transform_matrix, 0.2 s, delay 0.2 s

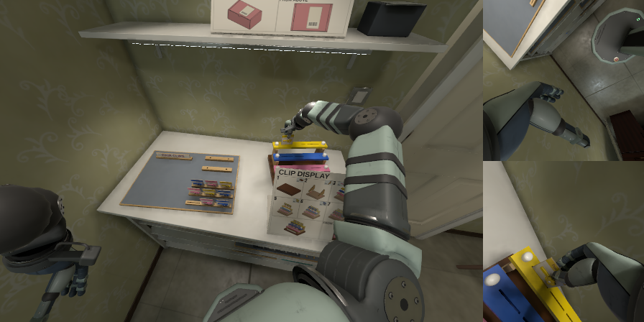R 609 -532 204, 1 -10 -100, 95 -31 4, 0, tips 13 33 105, 20 45 105, 5 43 106, -8 36 47. L 265 248 337, -71 44 -55, -62 0 79, 81, tips 13 10 103, 18 -89 104, 3 -90 105, -11 -90 102. Base. Head -26 47. Camera 126 -36 717, 61 -30 -73, -43 -90 0
right matrix: 0.314 0.949 0.011 0.609 0.945 -0.312 -0.098 -0.532 -0.090 0.041 -0.995 0.204; gripper: 0.000; thumb: 0.013 0.033 0.105; index: 0.020 0.045 0.105; middle: 0.005 0.043 0.106; ring: -0.008 0.036 0.047
left matrix: -0.347 -0.617 -0.706 0.265 -0.896 -0.004 0.444 0.248 -0.277 0.787 -0.552 0.337; gripper: 0.081; thumb: 0.013 0.010 0.103; index: 0.018 -0.089 0.104; middle: 0.003 -0.090 0.105; ring: -0.011 -0.090 0.102
base: 0.000 0.000 0.000
head: -0.449 0.821

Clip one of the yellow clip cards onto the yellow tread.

right matrix: 0.314 0.949 0.012 0.610 0.946 -0.311 -0.093 -0.530 -0.085 0.041 -0.996 0.202; thumb: 0.013 0.042 0.102; index: 0.020 0.042 0.104; middle: 0.005 0.038 0.103
left matrix: -0.347 -0.617 -0.706 0.265 -0.896 -0.003 0.444 0.248 -0.276 0.787 -0.552 0.337
